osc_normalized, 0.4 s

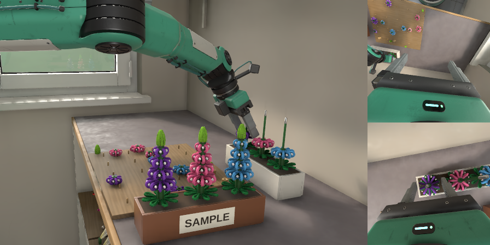R 835 -230 111, 50 -6 -86, -3 -100 5, 65. L 626 62 431, 0 0 -100, 0 100 0, 110. Base. Camera 315 -996 358, 38 89 -25, 92 -39 2

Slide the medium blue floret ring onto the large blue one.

[-0.035, 0.003, 0.037, 0.000, 0.000, 0.000, -0.19, 0.000, 0.000, 0.000, 0.000, 0.000, 0.000, -1.00, 0.000, 0.000, 0.000]
